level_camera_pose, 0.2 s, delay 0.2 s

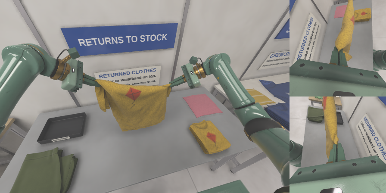R 141 330 460, -80 59 10, -19 -42 89, 2. L -204 272 385, 56 70 44, 19 42 -89, 2. Base. Head -12 42. Camera 820, 0 67 74, 100 0 0
R535582365420559510481458589002 L449568346556570544519542411002 B500500500 E500500

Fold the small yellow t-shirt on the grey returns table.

R535582365420559510481458589000 L449568346556570545519542411000
